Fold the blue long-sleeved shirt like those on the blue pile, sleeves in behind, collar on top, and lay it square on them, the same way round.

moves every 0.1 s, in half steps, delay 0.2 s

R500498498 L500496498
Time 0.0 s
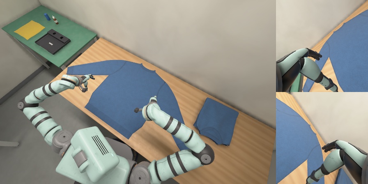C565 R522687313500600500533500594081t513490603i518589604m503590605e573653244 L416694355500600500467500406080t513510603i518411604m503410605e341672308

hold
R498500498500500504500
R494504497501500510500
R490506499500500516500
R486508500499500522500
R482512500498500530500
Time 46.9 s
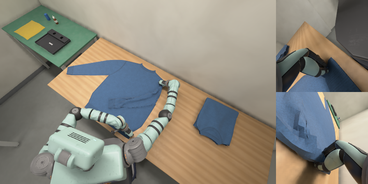C565 R558759390508596526416493554005t513525605i517544606m503541605e549711301 L485759277495600503417494555000t513468605i518454606m503458606e398703303

Rt500507500 Lt500489496i500507497m500505497
Lt502475489i498514494m501510494
Rt502518494i497489495m501494497 Lt505463479i497520488m502514491
Rt504531485i496481489m501490494 Lt505462476i497522486m502515490
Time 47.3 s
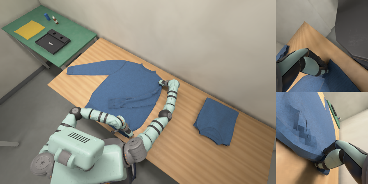C565 R557759390508596525416493554000t513527606i519541605m503539605e548711301 L485759277495600504417494555000t513467605i518461604m503460606e398703303

Rt506540476i494476484m501486491 Lt507468479i496521487
Ri493478486 Lm502511493
Ri494477485 Lt506472481
Rm501487492
Ri495476484
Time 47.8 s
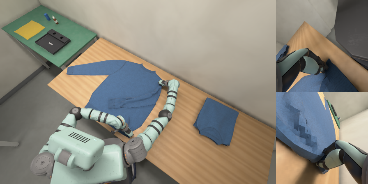C565 R557759390508596525416493554000t512530605i518539604m504538605e548711301 L485760277495600504417494555000t511456602i518463604m503464604e398703303

hold
Li497520487
hold
Lm502511493
hold
hold
Lt507476483m501506496
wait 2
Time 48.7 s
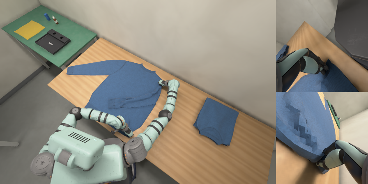C565 R557759390508596525416493554000t512530605i518539604m504538605e548711301 L485760278495600504417493555000t511453600i517465602m504469601e398704303

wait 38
L498498500i498517489
Lt505485490i499509494m500498499
L496498500t503509502i501488503m499481504
L496498500t502529505i502469504m499469505
L496498502t502536505i501469504m499467506
Lt502536506i502473504
Lt501534506i500476503
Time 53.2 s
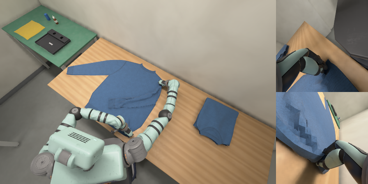C565 R557759390508596525416493554000t512530605i518539604m504538605e548711301 L484760278495600504417493555000t511453598i517462601m504464597e398704303

L496502500t500519502i499478501m500484502
Li499480500m500489501
Lt500503500i499482499m500490500
L498504498i499486499m500492500
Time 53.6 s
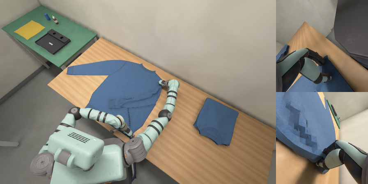C565 R557759390508596525416493554000t512530605i518539604m504538605e548711301 L483759279495600504417494555039t513488605i518437605m503436605e397703303

L496504500
Li500494500m500496501
L498504500i501496500
L498504500i501498501m501498502
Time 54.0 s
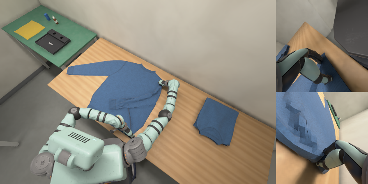C565 R557759390508596525416493554000t512530605i518539604m504538605e548711301 L483759279495600503417494555049t513489604i517425604m503429604e396703304

L496502500t500496500i501503501m500500501
L500496496500500500500t500490499i500509501m500503500
L505490495497500496500t501483498i500514500m500506500
L509484491495500493500t500504500i500501500m500502500
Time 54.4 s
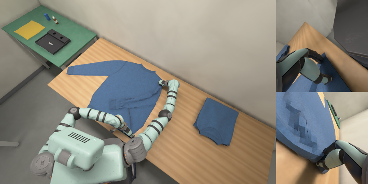C565 R557759390508596525416493554000t512530605i518539604m504538605e548711301 L483759279496600503417495555048t513488604i517426605m504428605e396703304

L514482488497500494500i501499500
L514488488
L511494489
L507498493
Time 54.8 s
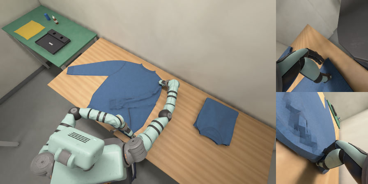C565 R557759390508596525416493554000t512530605i518539604m504538605e548711301 L486756277500600501417500555043t513487604i518431605m504432605e396704303

hold
L498498498
hold
hold
L502498498498500500500
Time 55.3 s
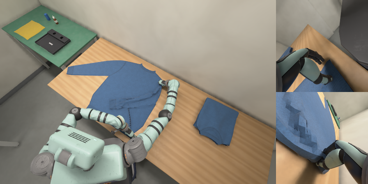C565 R557759390508596525416493554000t512530605i518539604m504538605e548711301 L487756276500600501417500555046t513490604i518431605m504431605e398704303

L506498499
L510500499500500498500
L510502499
L508504497498500498500
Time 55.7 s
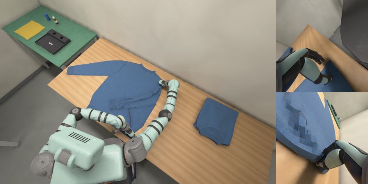C565 R557759390508596525416493554000t512530605i518539604m504538605e548711301 L488756276500600500417500555046t513490604i518431605m504431605e398704303

L506506499
L502508498
L498508498
L498508500
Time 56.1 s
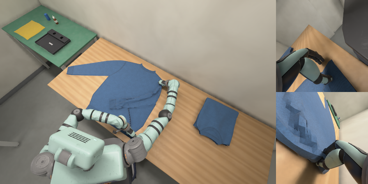C565 R557759390508596525416493554000t512530605i518539604m504538605e548711301 L490758276501600499417502555046t513490604i518431605m504431605e400706302

L498506500
hold
hold
hold
L496502500t500495500i500505500m500504500
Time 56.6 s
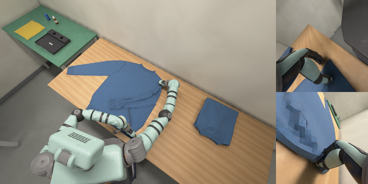C565 R557759390508596525416493554000t512530605i518539604m504538605e548711301 L490759276501600499417501555046t513490604i518431605m504431605e400707302

L494502501t500494500m500505500
L494502503i500505500
L494502503i500505500m500505500
L494502501t500496500i500505500m500504500
L494502501i500505500m500504500
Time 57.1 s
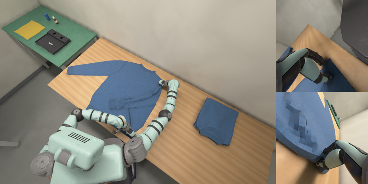C565 R557759390508596525416493554000t512530605i518539604m504538605e548711301 L489759277501600499417501555038t513486604i518436605m504435605e399707302

L494502501t500497500i500505500m500504500
L494502501t500497501i500505500m500504501
L494502501i500505500m500504500
L494502501t500497501i500506500m500505500
